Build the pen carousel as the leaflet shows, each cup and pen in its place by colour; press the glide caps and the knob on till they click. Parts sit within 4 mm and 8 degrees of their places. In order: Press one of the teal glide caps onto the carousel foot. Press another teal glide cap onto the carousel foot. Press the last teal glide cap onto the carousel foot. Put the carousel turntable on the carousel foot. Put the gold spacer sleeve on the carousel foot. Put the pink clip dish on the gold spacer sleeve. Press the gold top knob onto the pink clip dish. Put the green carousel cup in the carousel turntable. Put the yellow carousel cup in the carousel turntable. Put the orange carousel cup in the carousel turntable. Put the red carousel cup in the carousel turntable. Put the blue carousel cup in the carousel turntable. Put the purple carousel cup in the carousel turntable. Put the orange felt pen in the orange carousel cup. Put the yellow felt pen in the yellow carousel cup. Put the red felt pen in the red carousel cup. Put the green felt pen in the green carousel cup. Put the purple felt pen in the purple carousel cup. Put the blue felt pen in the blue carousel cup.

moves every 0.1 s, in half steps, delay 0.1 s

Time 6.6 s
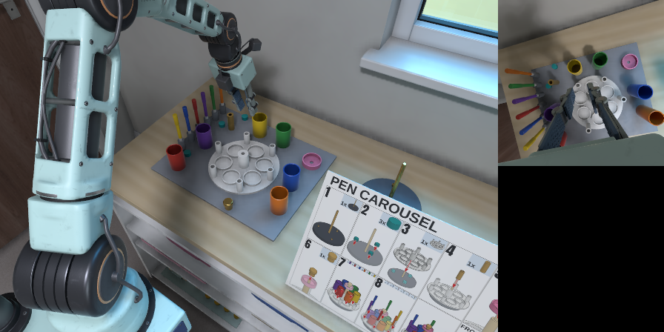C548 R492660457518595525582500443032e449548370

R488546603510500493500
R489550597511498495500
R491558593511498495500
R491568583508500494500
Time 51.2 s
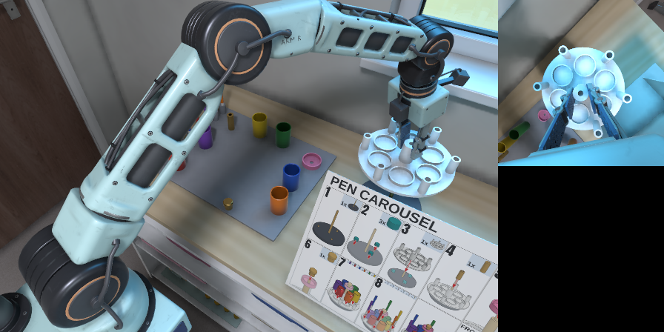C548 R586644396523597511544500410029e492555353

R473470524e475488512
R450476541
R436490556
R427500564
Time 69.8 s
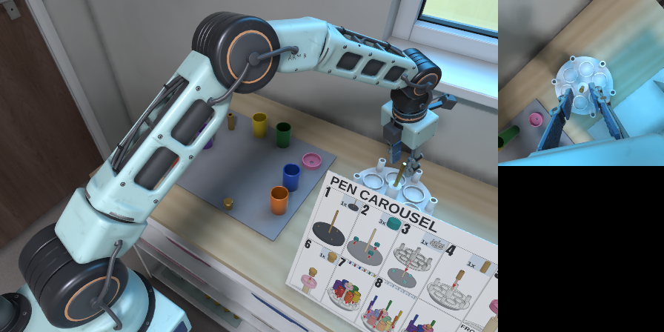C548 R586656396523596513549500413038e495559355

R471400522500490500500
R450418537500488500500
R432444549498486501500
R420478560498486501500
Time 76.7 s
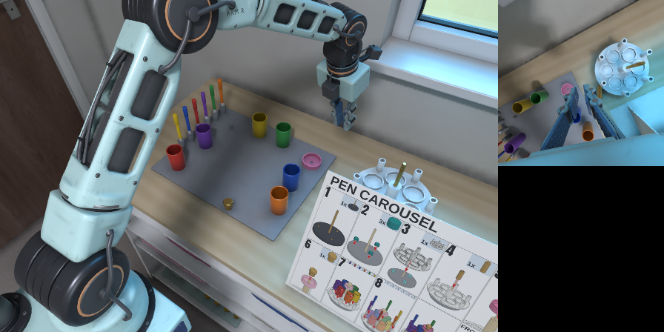C548 R554647421519597518569500427016e476547359

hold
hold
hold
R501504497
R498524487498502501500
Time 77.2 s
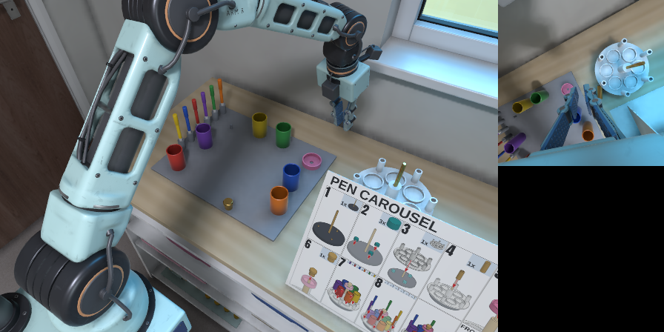C548 R554647421519597518569500427016e476547359

R498548475498506504500
R496572462498510504500
R495588453496512505515
R492594450495514506500
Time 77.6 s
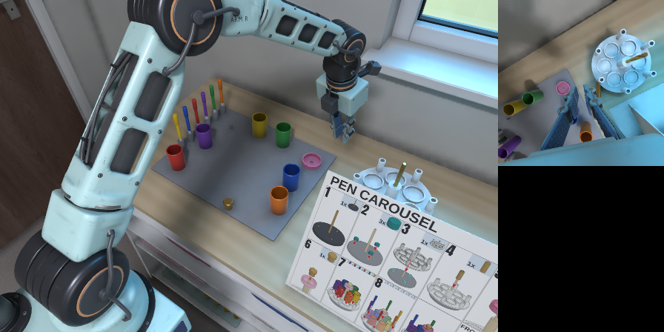C548 R553657416517597516565501424016e477548359

R493594451493516507516
R492596450493514507500
R493590451495512506500
R496570462498510504500
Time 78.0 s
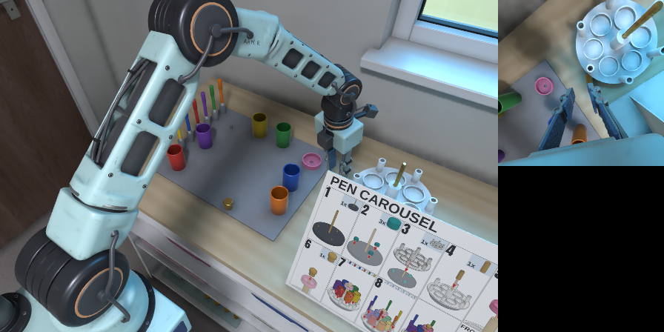C548 R551677405514599509557500418032e482555362

R495552472499506503500
R497526485
R499506496
hold
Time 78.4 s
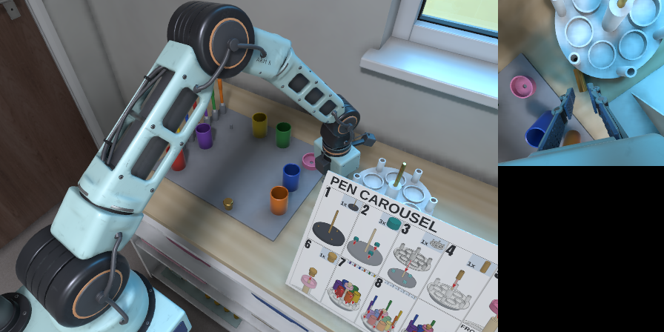C548 R551689399512599508553500415032e487559363

hold
R503516501
R504530499
R503534501
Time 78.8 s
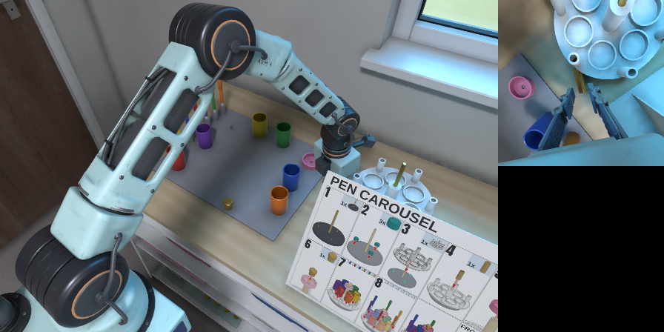C548 R551691399512599508553500415032e487560363

R500526500
R500520500
R500514500
R500508500
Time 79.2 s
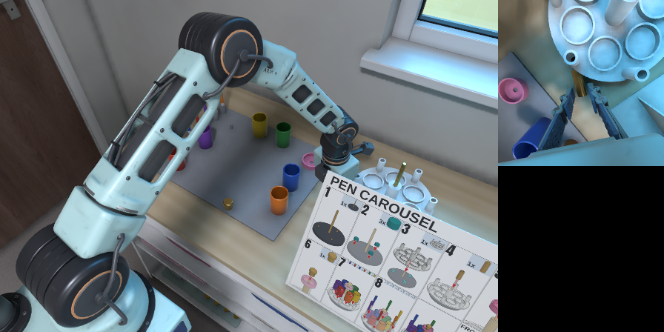C548 R551697399512599508553500415032e489564364

R500504500
hold
hold
R500500500500502500484
hold
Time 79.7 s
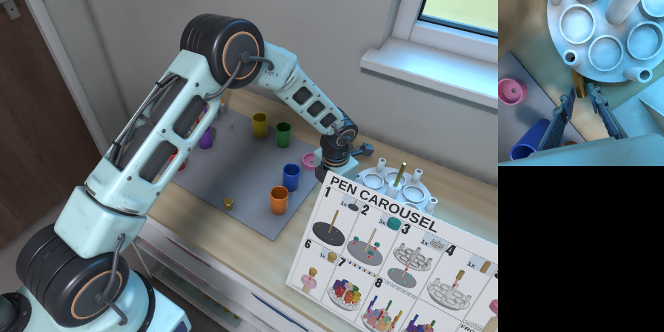C548 R551697399512599508553500415032e490564365

hold
hold
hold
hold
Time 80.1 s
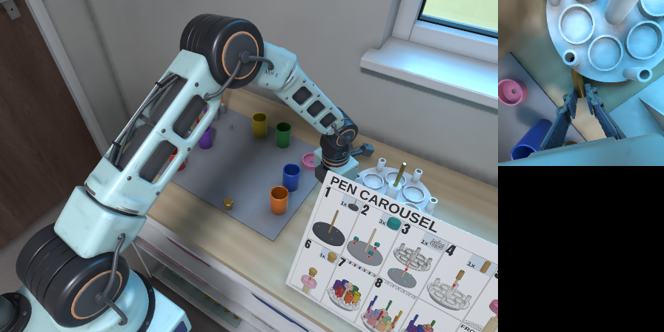C548 R551697399512599508552500415020e490564365

R494498502
R487494502
R482490502
R482484502
R489464502
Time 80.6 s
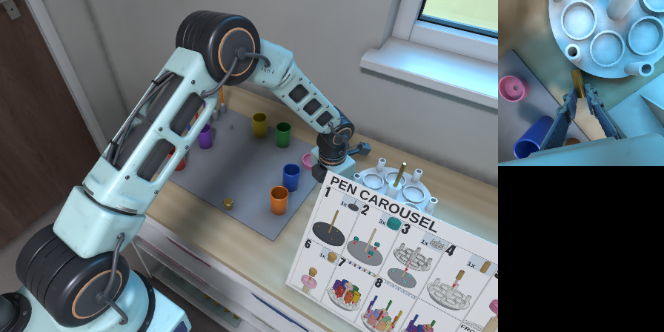C548 R549696399512599508552500415020e488563365

R496446501498498501500
R500440500494488509500
R500446500489476515500
R503454498485472517500
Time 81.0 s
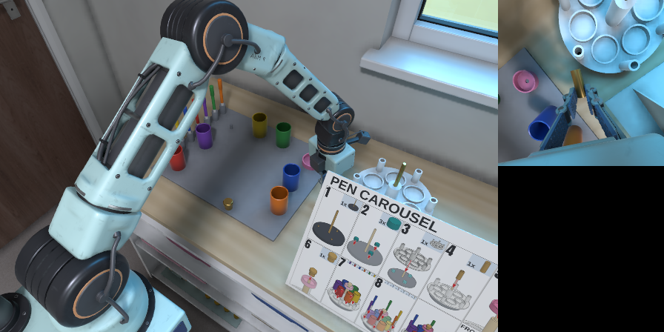C548 R547686400510599507555500417020e485557363

R503458498485470517500
R502462496484470516500
R502464496484470516500
R504466495483472514500
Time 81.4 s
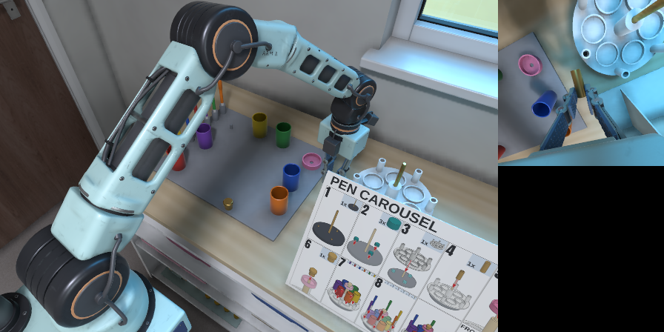C548 R548677399497600496573500431020e488559362

R505470494482472512500
R505470494482472512500
R505470494481470511500
R507472493481470511500
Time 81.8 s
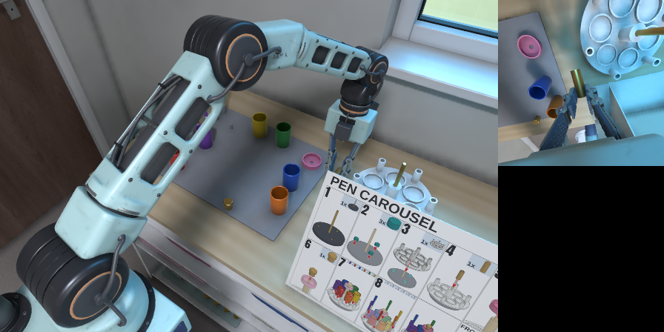C548 R549670398489598481586500449020e492565364

R508472494480470509500
R512474492478472507500
R512474489477472506500
R514476488477470506500
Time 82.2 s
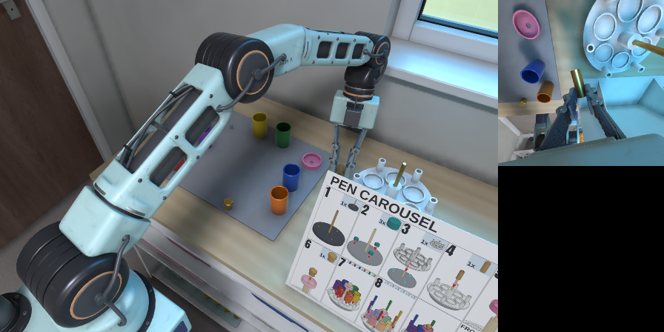C548 R551663396488593465595500469020e494574368

R514478488479470505500
R515482487478470503500
R517482486477472501500
R520484486477472499500
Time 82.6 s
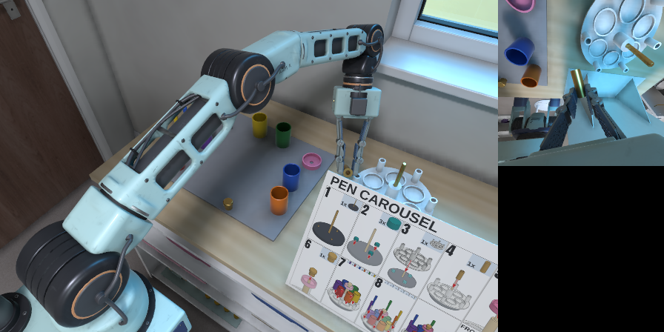C548 R554658394495585448600500491020e494582371

R521486485477470499500
R523486487477470499500
R524484489476470497500
R525484490478470496500
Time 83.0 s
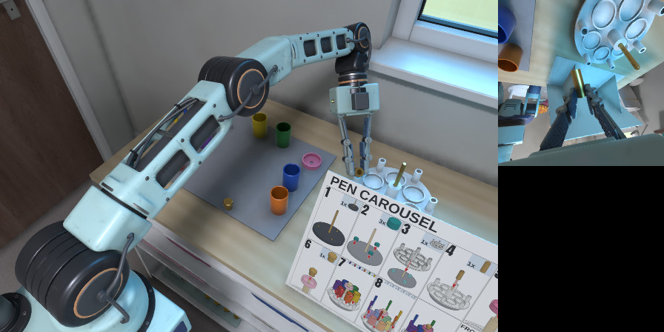C548 R559655390510574433599500516020e491587376

R524484493479470495500
R527482496480470492500
R526482499479470490500
R526482502479470490500
